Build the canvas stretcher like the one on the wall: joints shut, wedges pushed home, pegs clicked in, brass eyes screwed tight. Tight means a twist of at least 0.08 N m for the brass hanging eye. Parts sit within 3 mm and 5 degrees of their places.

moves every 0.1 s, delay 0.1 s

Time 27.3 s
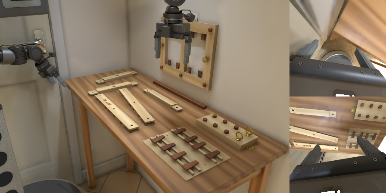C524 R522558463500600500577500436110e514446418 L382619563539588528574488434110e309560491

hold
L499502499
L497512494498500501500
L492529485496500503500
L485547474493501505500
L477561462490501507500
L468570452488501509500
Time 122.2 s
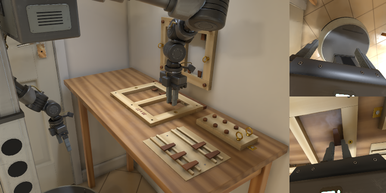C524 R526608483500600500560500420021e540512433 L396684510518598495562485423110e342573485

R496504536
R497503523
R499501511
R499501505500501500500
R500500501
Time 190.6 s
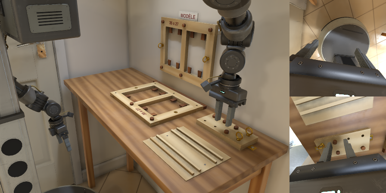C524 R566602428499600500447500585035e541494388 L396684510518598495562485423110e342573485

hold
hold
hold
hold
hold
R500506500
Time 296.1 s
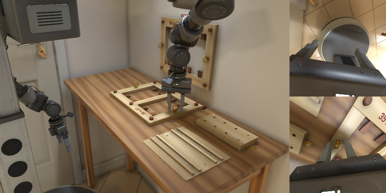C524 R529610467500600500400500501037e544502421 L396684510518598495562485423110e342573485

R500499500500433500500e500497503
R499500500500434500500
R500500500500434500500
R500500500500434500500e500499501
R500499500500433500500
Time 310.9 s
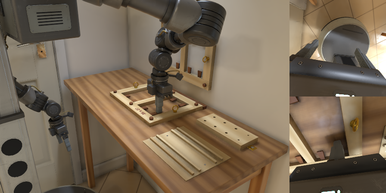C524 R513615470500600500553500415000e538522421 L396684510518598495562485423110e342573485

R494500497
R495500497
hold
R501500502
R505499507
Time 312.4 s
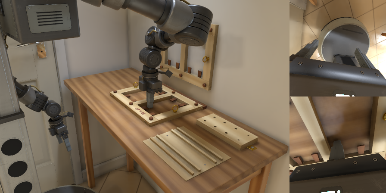C524 R504615485500600500553500415000e535524437 L396684510518598495562485423110e342573485

R497500498
R495500497e498507496
R494500497e495513494
R494500497e494517492
Re496511495
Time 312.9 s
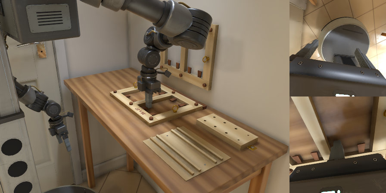C524 R502615484500600500553500415000e533528436 L396684510518598495562485423110e342573485

R499500499
R506499503e502494502
R514500506e505488503
R526500504e508485498
R536500501
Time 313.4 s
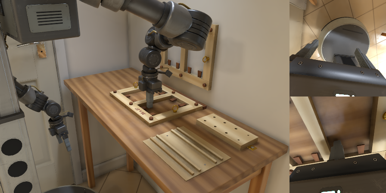C524 R506615485500600500553500415000e534526436 L396684510518598495562485423110e342573485

R544500497
R546500496
R544500495
R539499496500500500500
R528499497
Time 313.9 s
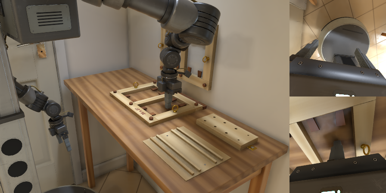C524 R527615483500600500553500415000e538521429 L396684510518598495562485423110e342573485

R518499499
R509500500
hold
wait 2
R502500501
R505500503
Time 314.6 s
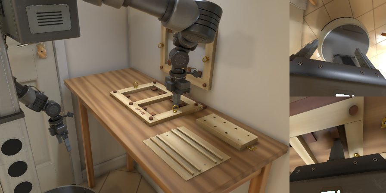C524 R532615483500600500553500415000e538520428 L396684510518598495562485423110e342573485

R508500504
R507500504
R505500503
R501499501500499500500
R494498499500497500500
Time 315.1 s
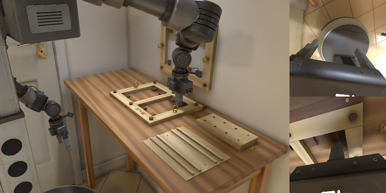C524 R535615484500600500553500415000e538520430 L396684510518598495562485423110e342573485

R486495498500492500500
R478488503500481500500
R473480510500468500500e502486513
R470479515500456500500e502481521
R470483515500448500500e502474527
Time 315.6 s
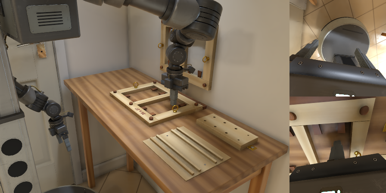C524 R526610486500600500576500435000e539516433 L396684510518598495562485423110e342573485

R473490513499442500500e500479526
R477494510499440500500e498484524
R478497510499439501500e496491521
R479498510500438501500e495491522
R478498511500438500500
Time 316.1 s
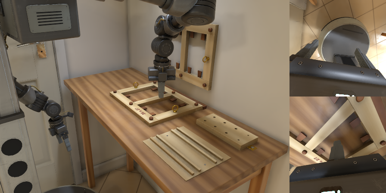C524 R514606492500600500597500526000e538508445 L396684510518598495562485423110e342573485

R476500511500437500500
R475501513500438500500
R475502512500438500500
R475503512500439500500
R475504512500439500500
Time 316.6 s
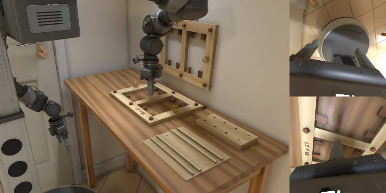C524 R503606497500600500528500596000e533506457 L396684510518598495562485423110e342573485

R477504512500444500500
R480505510500452500500
R486510507500466501500
R491516504500479501500
R496519501500490500500
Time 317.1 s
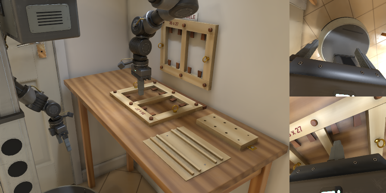C524 R494610502500600500452500588000e528508465 L396684510518598495562485423110e342573485

R499517500
R500511500
hold
hold
hold
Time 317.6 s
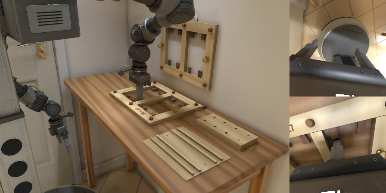C524 R493615503500600500447500585000e527511466 L396684510518598495562485423110e342573485

R497500498
R495500497
R494500497
R494499497
hold
R499500500
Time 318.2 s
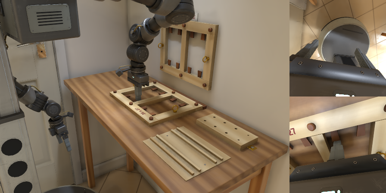C524 R491615501500600500447500585000e527511466 L396684510518598495562485423110e342573485

R502500505
R503500511
R496500520
R487500527
R482500529e480500525
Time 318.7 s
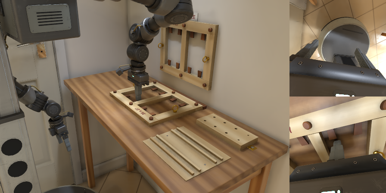C524 R490615507500600500447500585000e523512471 L396684510518598495562485423110e342573485

R482499527e481501522
R486499519e485500517
R489500510e491502509
R493500502e496500504
R494500498e499500501
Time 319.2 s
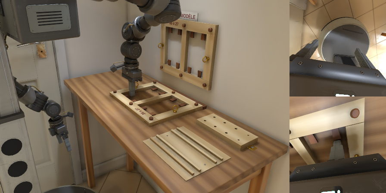C524 R483615516500600500447500585000e517512478 L396684510518598495562485423110e342573485

hold
R498500499
hold
hold
hold
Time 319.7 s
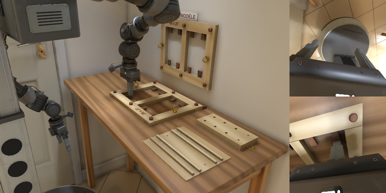C524 R482615515500600500447500585000e516512478 L396684510518598495562485423110e342573485

R504496503
R509490505
R510477505500501500500
R509466501500504500540
R513462492500515500500
R520466482500527500500
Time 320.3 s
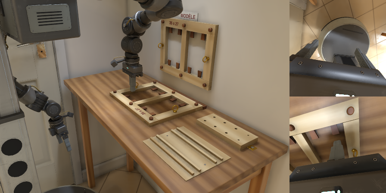C524 R485606517500600500450500586000e521504476 L396684510518598495562485423110e342573485

R527473474500539501500e528484468
R531476469500546500500
R533478467500549500500
R533478466500550500500e526481459
R533477467500550500500e523476460
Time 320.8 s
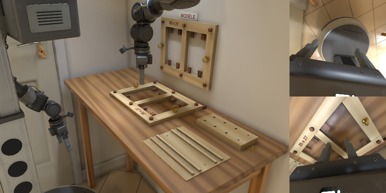C524 R499593503500600501516499599040e534497458 L396684510518598495562485423110e342573485

R532477466499549501500e520476460
R531478467499548501500
R529480469500545501500e515482459
R525483475500539500500e510478467
R520486479499531500500e506480476
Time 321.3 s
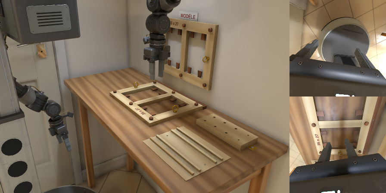C524 R514582488500600501581500558040e542487439 L396684510518598495562485423110e342572485

R514490486499522500500
R509492491500515500500
R504497495
hold
hold
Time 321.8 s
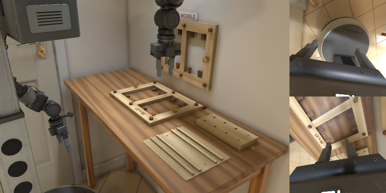C524 R519579482500600501595500532040e543484433 L396684510518598495562485423110e342573485

R500500501
hold
hold
hold
hold
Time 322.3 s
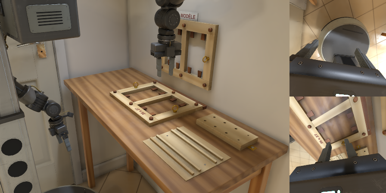C524 R519579482500600501594500533040e543484433 L396684510518598495562485423110e342573485

hold
hold
hold
hold
hold
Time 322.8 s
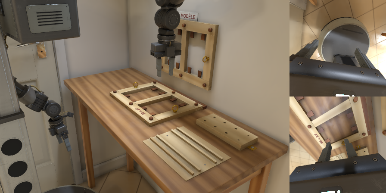C524 R519579482500600501594500533040e543484433 L396684510518598495562485423110e342573485

hold
hold
hold
hold
hold
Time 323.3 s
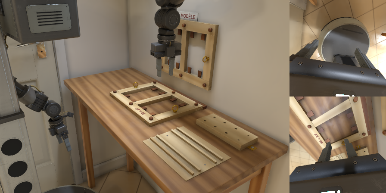C524 R519579482500600501594500533040e543484433 L396684510518598495562485423110e342573485

done
